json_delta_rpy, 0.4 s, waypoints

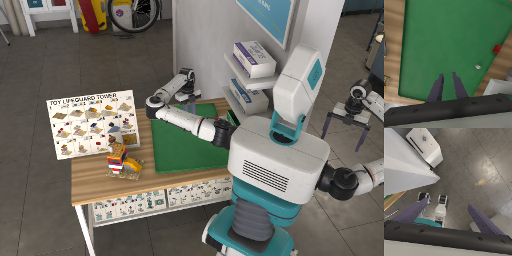R 330 -174 303, 0 0 -100, 0 -100 0, 128. L 299 549 121, -6 -14 -99, 92 -38 -1, 27. Base. Camera -912 -221 1246, 65 41 -64, 54 -84 2

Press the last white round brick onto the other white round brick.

{"right": {"position": {"x": -0.1, "y": 0.1, "z": 0.0}, "rotation": {"roll": 0.0, "pitch": 0.1, "yaw": 0.0}}, "left": {"position": {"x": 116.7, "y": -81.5, "z": -66.2}, "rotation": {"roll": -2.5, "pitch": 0.7, "yaw": 3.9}}, "base": {"forward": -0.1, "left": 0.1, "turn_left": 0.0}}
